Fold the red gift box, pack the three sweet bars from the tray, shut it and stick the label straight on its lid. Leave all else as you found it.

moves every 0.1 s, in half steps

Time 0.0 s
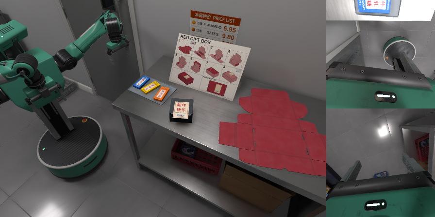C546 R368656403501600500568500574110e277617386 L429671511499600500433499426110e402642596

R496498501 L496498501
R496496499 L496494501
R498486498e504490499 L498484500e501486496
R498472498e504476499 L498472498e501472496
R496462501e504464499 L496460499e502460498
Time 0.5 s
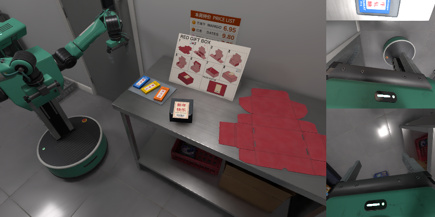C546 R368652403501600500568500574110e278615386 L429667511499600500433499426110e402639596

R496452501e504458501 L496452501e501454496
R496442501e505456503 L498442500e501450494
R496448501e505458503 L498448500e501454496
R496456501e504460501 L496454499e501456496
R498460498e504462499 L496458499e502458498
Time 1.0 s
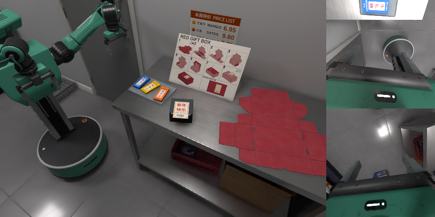C546 R368639403500600500568500574110e278603386 L429654511499600500433499426110e401627596

R498458498e504462499 L496458501e502458498
R496456499e504460499 L498456500e502458498
R496456501e504460499 L498456500e502456498
R496458501e504460499 L496458499e502456498
R498456500e504460501 L496456499e502456498
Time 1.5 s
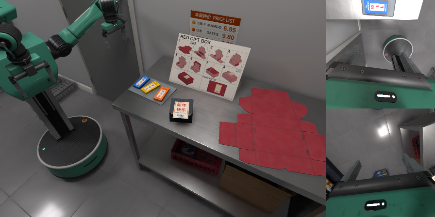C546 R368627403500600500568500574110e278591386 L429643511499600500433499426110e401615596

R496458499e504460501 L496456501e502458498
R496458501e504460501 L496456501e502458498
R496458501e504462499 L496456501e502456498
R496458501e504460499 L498458498e502456498
R496466499e503462497 L498466498e502460498
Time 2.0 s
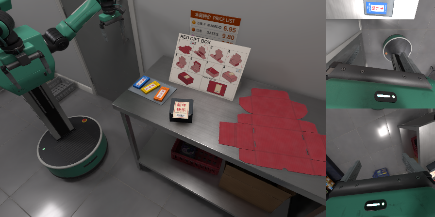C546 R368617403500600500568500574110e278580386 L429632511499600500433499426110e401604596

R498478498e503472497 L496478501e502470500
L496490501
hold
hold
hold
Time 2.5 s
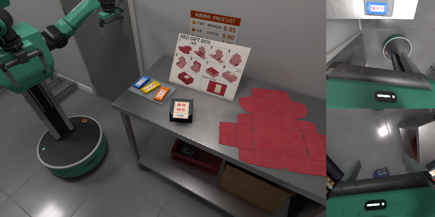C546 R368615403500600500568500574110e278576385 L430630511499600500433499426110e402601596

R494496501
hold
B501498502
B503495504
B506492507
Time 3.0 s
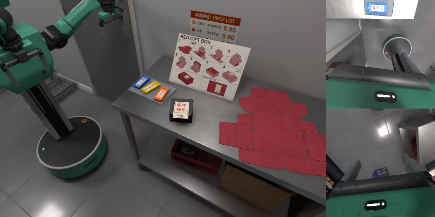C546 R369615403500600500567500574110e278576385 L429630511499600500433499425110e401600596

B508489510
B510486513
B511483515
B513481518
B516477521
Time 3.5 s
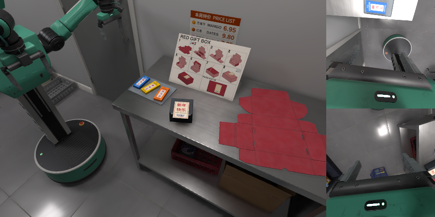C546 R372615398500600500563500577110e283576375 L428630509499600500437499422110e395600593

B518475523
B520472525
B523469528
B524466531
B526464534
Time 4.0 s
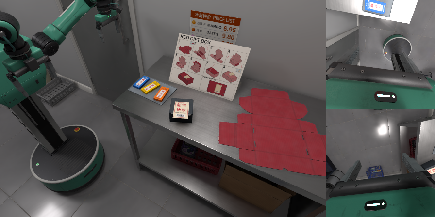C546 R383615389500600500554500584110e295576358 L425630505499600500446499416110e384600585

B528461535
B530459537
B531457540
B533455542
B535453543
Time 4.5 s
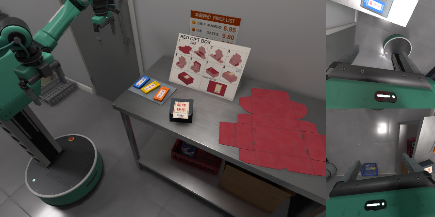C546 R397615378500600500541500591110e314576335 L422630500499600500459499409110e370600573

B537451546
B537449547
B539447549
B540446550
B541445552
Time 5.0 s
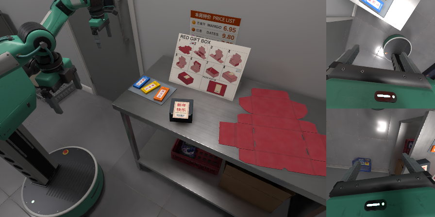C546 R417615368500600500524500597110e343576311 L419630492499600500476499403110e355600556

B542444553
B543443554
B544441554
B545440555
B545440556
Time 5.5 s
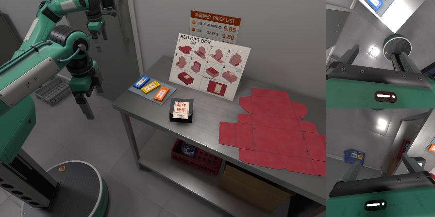C546 R438615362500600500506500600110e379576291 L418630484499600499494499400110e343600533

B546439557
B546439557
B546439558
B547438558
B546439557
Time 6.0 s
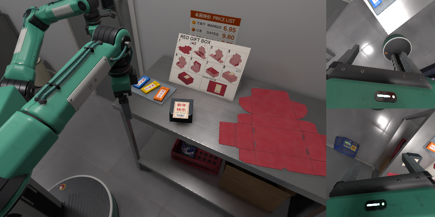C546 R467615360500600500482500598110e422576278 L418630474499600499518499402110e334600506

B547438557
B546439557
B546439557
B545440556
B544441555
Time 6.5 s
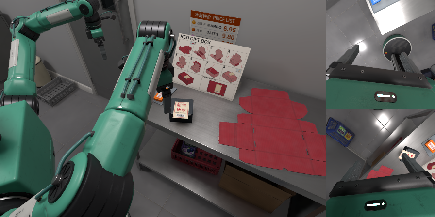C546 R493615364500600500462500592110e466576274 L421630465500600499539499408110e332600479

B544442555
B543442554
B542444552
B541445551
B540446550
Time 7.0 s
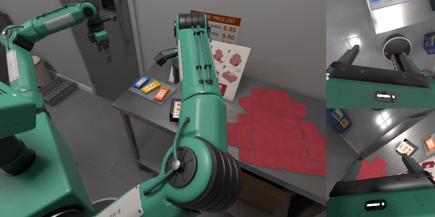C546 R515615372500600500444500583110e507576279 L425630457500600499556499417110e335600453

B539447549
B538449547
B536451545
B534453543
B533456542
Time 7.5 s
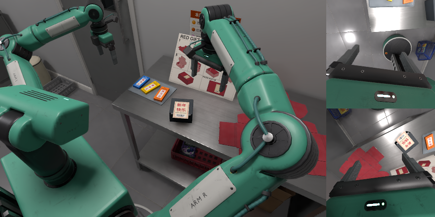C546 R533615383500600500431500572110e542576290 L430630451500600499569499428110e342601431

B532458540
R500498498 B529460537
B527461535
B526464533
B525466531
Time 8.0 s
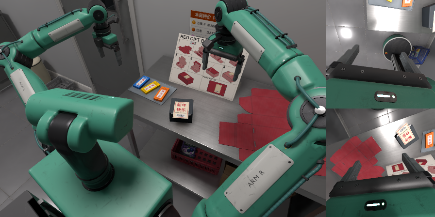C546 R546615393500600501422500562110e568576303 L434630447500600499578499438110e350601415

B522470528
B520472526
B518475523
B515477520
B513480518
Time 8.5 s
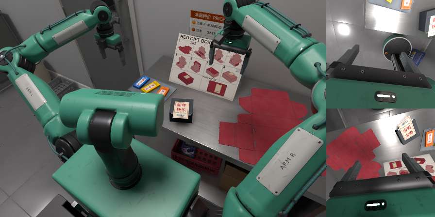C546 R553615402500600500417500555110e584576314 L437630445500600499584499445110e357601405

B512483515
B510487512
B507490510
B505493507
B503495504
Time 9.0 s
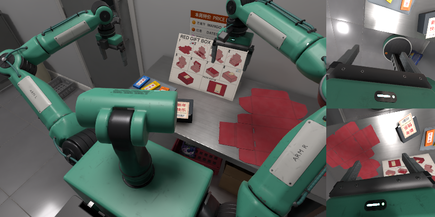C546 R556615405500600500415500552110e591576320 L439630445500600499586499448110e360601401

hold
hold
hold
hold
hold
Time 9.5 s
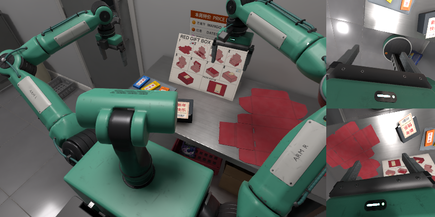C546 R556615405500600500415500552110e591576320 L439630444500600499586499448110e361600400

hold
hold
hold
hold
B495501495
B487503487
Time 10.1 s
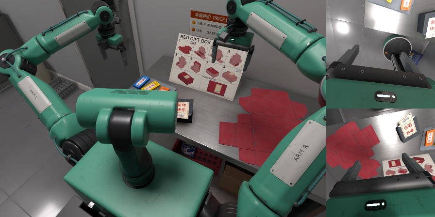C546 R557615405500600500415500552110e591576319 L439630445500600499585499448110e361600400

B482504482
B486503487
hold
hold
hold
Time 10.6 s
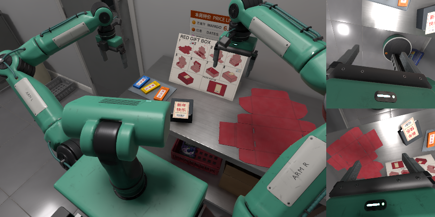C546 R556614396500600501417500555110e588576311 L440629440500600499584499445110e361600400

hold
hold
hold
hold
hold
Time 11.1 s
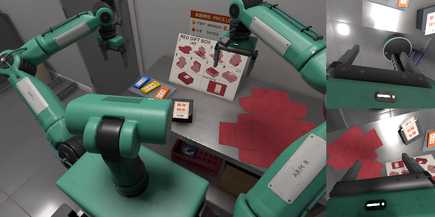C546 R556614397500600501417500555110e588576310 L440630441500600499584499445110e361600400

hold
hold
hold
R504498499504498499500
R510504508508494498500
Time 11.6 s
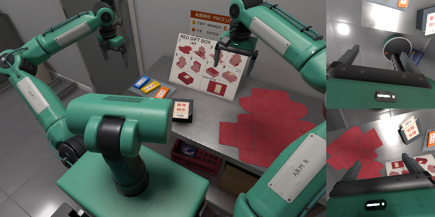C546 R557615398500600501416499555110e589576310 L441630441500600499584499445110e361600400

R518508519511492496500
R525512529515488495500e503506503
R533512538519484492500e504504501
R540512543524480489500e510508500
R545514550528476486500e514512497
